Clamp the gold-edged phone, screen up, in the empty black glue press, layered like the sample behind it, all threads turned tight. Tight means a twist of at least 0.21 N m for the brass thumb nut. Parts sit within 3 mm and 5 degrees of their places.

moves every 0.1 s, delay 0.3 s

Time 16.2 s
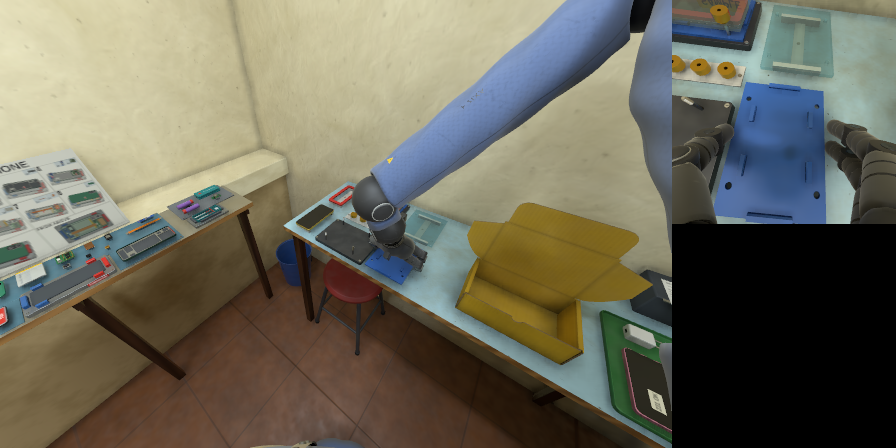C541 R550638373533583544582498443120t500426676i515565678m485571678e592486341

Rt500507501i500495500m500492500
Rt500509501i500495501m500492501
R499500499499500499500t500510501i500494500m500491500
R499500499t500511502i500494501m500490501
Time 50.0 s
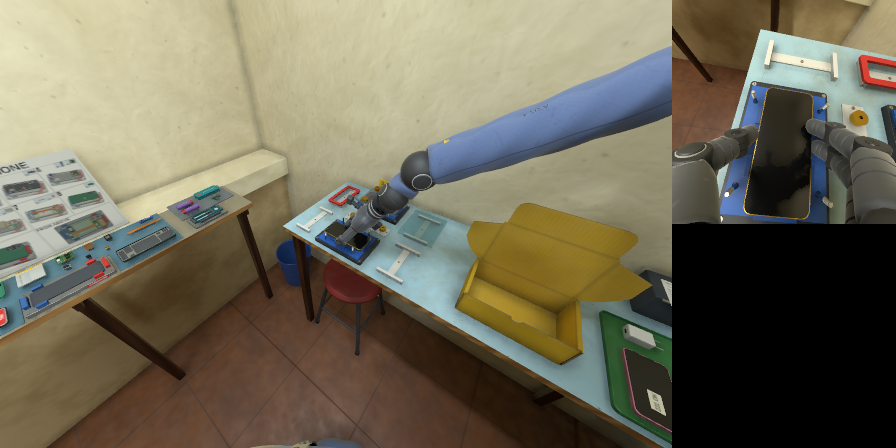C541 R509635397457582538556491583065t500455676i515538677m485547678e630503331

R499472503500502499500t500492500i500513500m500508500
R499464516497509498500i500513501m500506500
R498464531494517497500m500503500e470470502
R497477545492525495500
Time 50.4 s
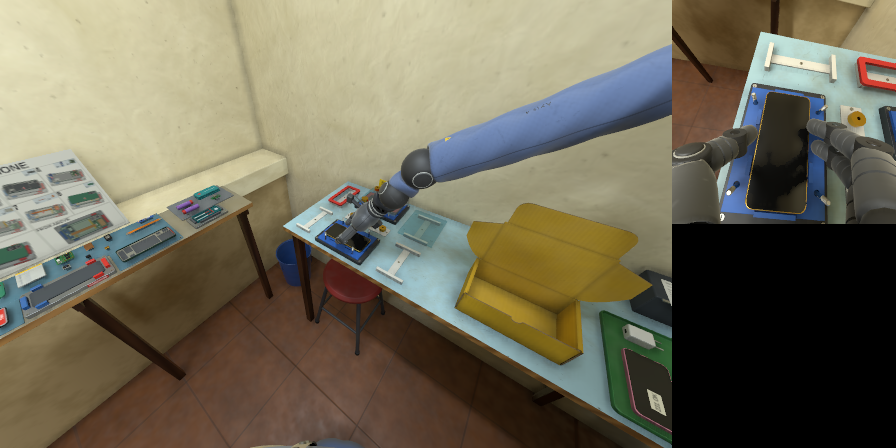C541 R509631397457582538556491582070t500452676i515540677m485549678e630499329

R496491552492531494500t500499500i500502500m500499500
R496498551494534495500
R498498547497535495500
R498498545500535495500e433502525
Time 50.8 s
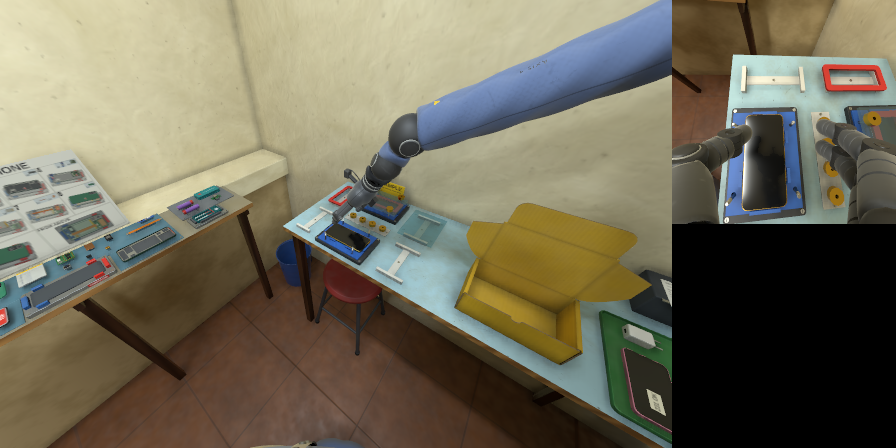C541 R509619413472587540577495563084t500446676i515552678m485554678e612490335

R497498545502535494500
R497499546505535494500
R497501546507535495500
R498501548509533496500
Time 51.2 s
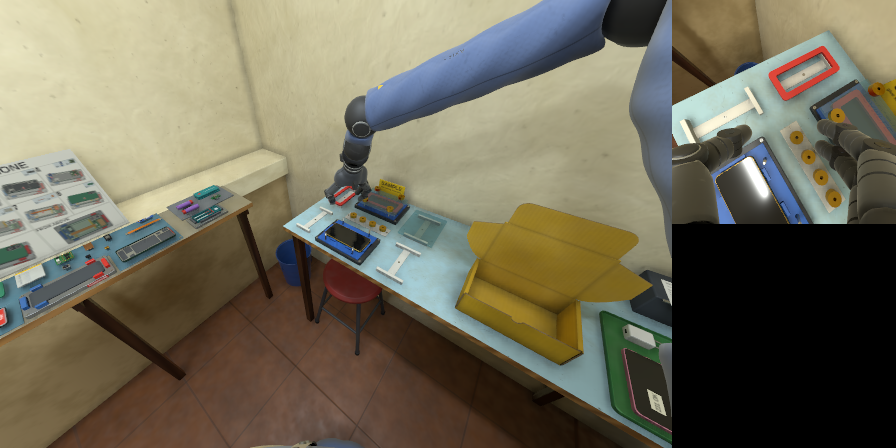C541 R510619434499590543598493517084t500446676i515553678m485553678e585490344

R498502549511530496500
R497506544511525496500
R497512535509519496500
R499517520507511497500
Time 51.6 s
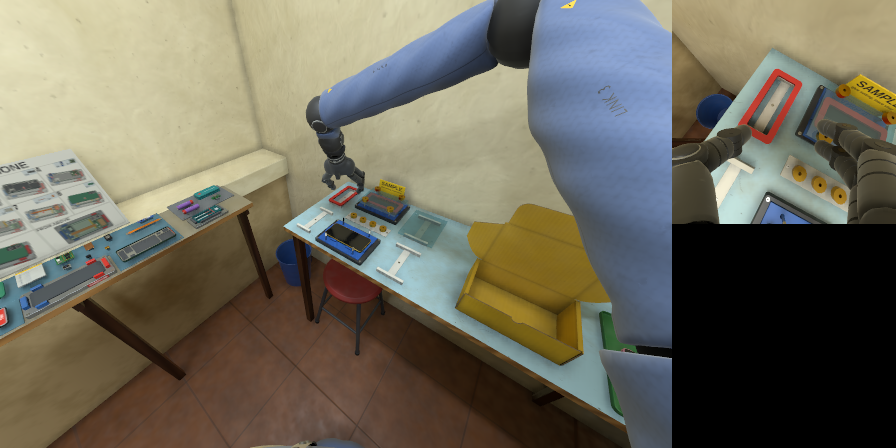C541 R510620455527586544593488466084t500446676i515553678m485553678e558501353

R499519507504504498500
R500512501502501499500
hold
hold
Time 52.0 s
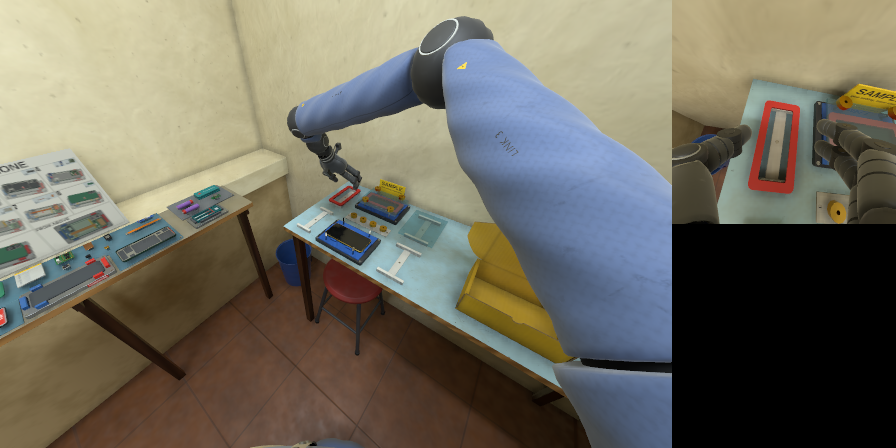C541 R511626467540580544582490444084t500446676i515553678m485553678e544514357

hold
hold
hold
R500499499
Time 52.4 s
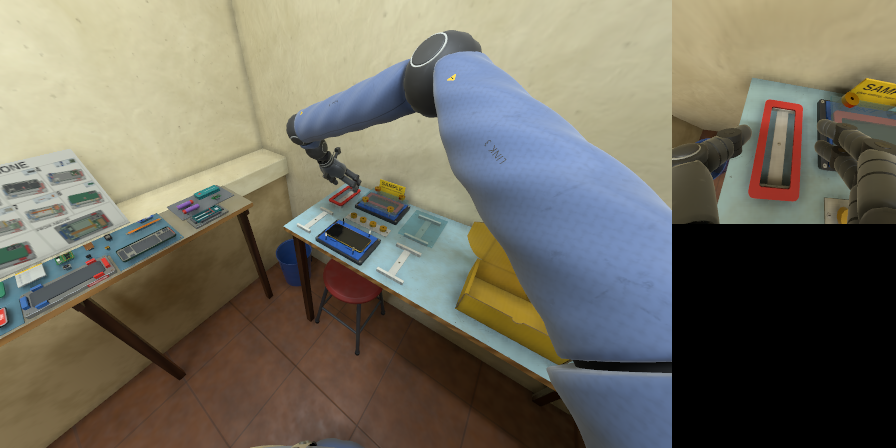C541 R510628468541580544582490443084t500446676i515553678m485553678e543515357

R501499499
hold
hold
hold
R499507499501500500500
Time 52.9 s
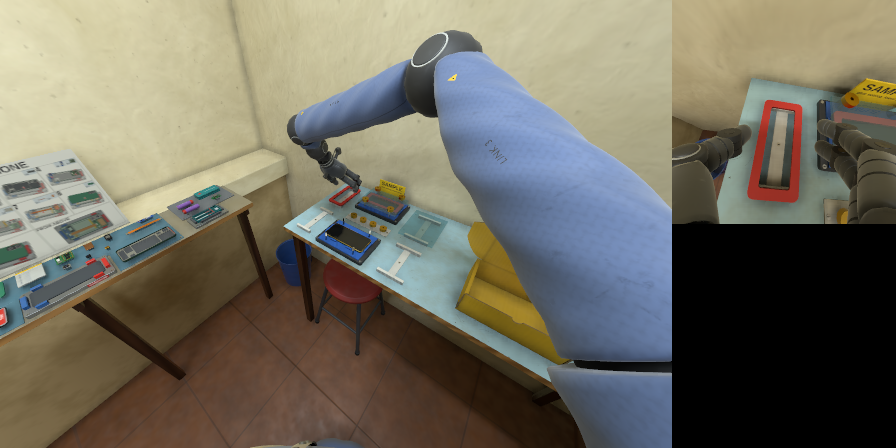C541 R511628468541580544582490443084t500446676i515553678m485553678e544515357

R499516499
R500520500
R500518500e503525507
R500514500e504522506
R500510499e500515504
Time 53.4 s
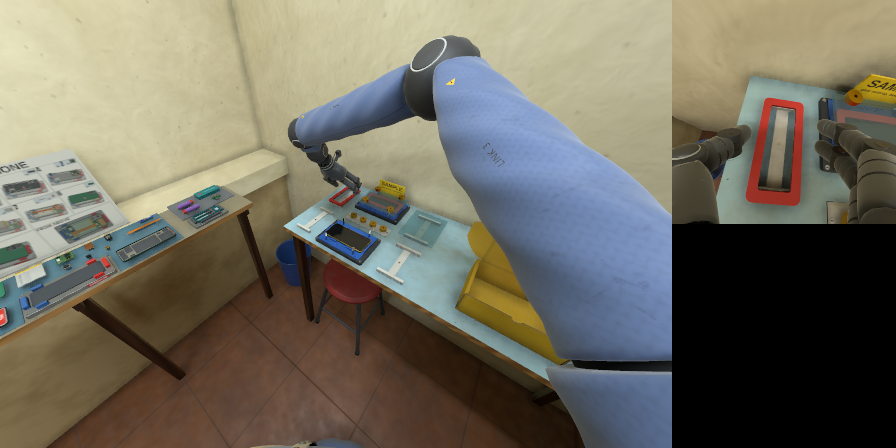C541 R511633468541579545582490443084t500446676i515553678m485553678e543519359

R499503499e497508502
Re498508502
hold
Rt500505500i500496500m500496500
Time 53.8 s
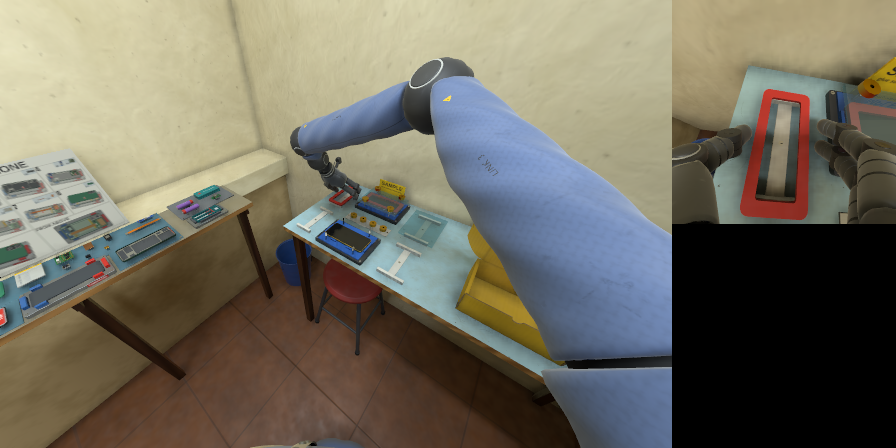C541 R511639468541579545582490443084t500446676i515553678m485553678e545524360

Rt500512500i500488500m500488500
Rt500512500i500488500m500488500
Rt500511500i500488500m500488500
Rt500501500i500501500m500499500
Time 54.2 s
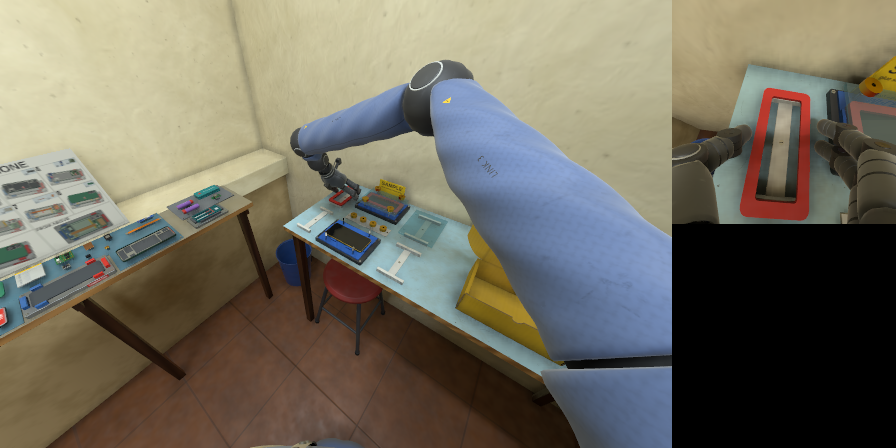C541 R511639468541579545582490443081t500448676i515551678m485552678e545524360

Rt500503500i500502500m500496500
Rt500506499i500501500m500494499
Rm500493499
Rt500509499i500495500m500491499
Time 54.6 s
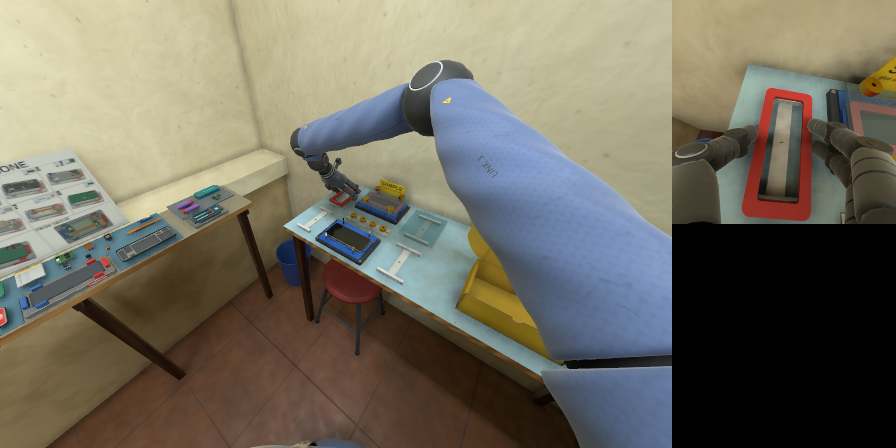C541 R511639468541579545582490443068t500454677i515541678m485547679e545524360

Ri500496499m500490499
Ri500496499
Rm500489499
hold
hold
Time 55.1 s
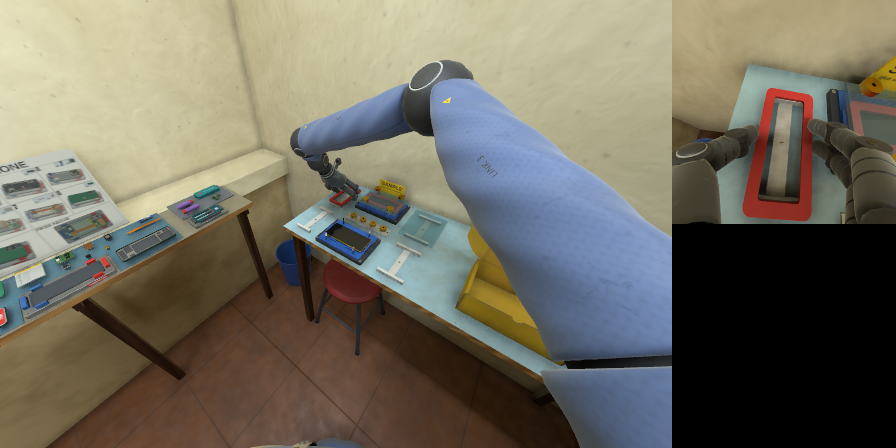C541 R511639468541579545582490443064t500456677i515538677m485547678e545524360

R499492499
R499485499
R500474497499499500500
R500467493498496500500
R501469478495487501500
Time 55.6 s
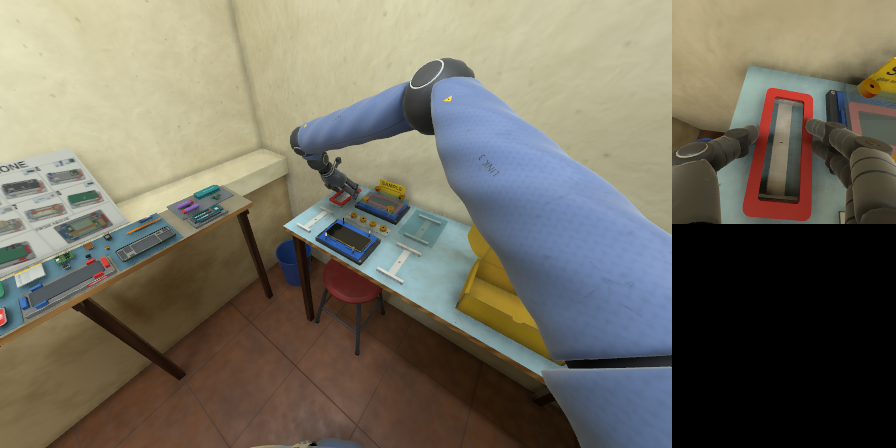C541 R511636468541579545582490443064t500456677i515538677m485547678e545522360

R501477463491479503500
R503485455490473504500
R502494453491469504500e566473484
R501499454492468504500
